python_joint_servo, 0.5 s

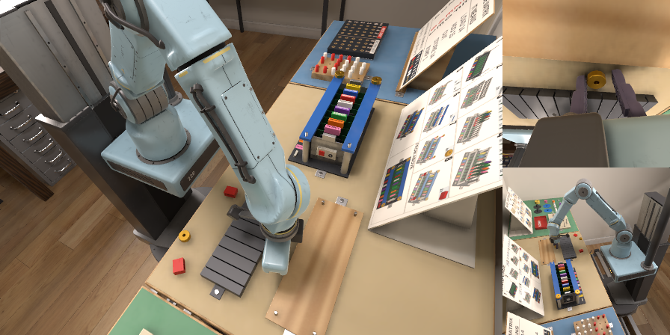R joints 21 39 1 110 -10 37 -45, 515 -161 16, 0 1 -100, 29 -96 -1, 34. Torso joints 460. Base. Camera 632 -383 567, -37 53 -76, 88 46 -11
arm.servo_j([0.359, 0.672, 0.022, 1.924, -0.178, 0.639, -0.786])
arm.gripper.move(0.034)
torso.move(0.460)
base.move(0.000, 0.000, 0.000)

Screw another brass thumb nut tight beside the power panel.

arm.gripper.move(0.000)
